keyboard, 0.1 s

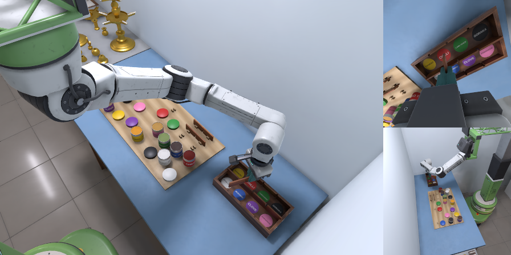R 234 826 443, 0 100 0, 32 0 -95, 4. Base. Camera 935, 2 78 63, 100 -3 0

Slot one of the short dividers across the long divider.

> d13 f1 s12 q4 x4
